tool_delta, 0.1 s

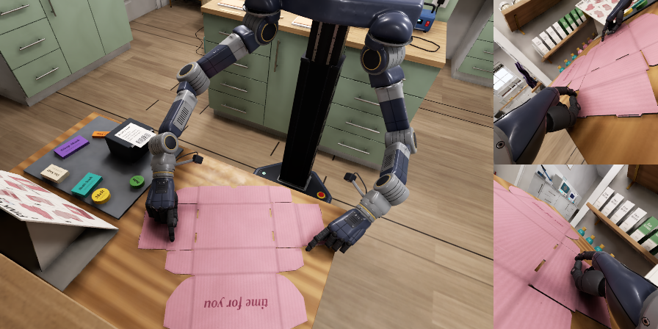R -196 761 459, 3 94 -35, 6 -35 -93, 0, tips 33 78 95, 29 111 121, 6 40 64, -10 38 59, -22 37 55. L 255 762 400, -29 94 -19, 78 34 53, 0, tips 32 -78 94, 29 -109 121, 5 -40 64, -10 -38 58, -22 -38 54. Base. Camera 1609, 3 73 68, 100 -4 0

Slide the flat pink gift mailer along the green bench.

R500498502501500500500t500500500i499496501m500500500r500499500l501500501 L500501501499500500500t501500500i499501501m500500501r500500500l500500500 B500500500
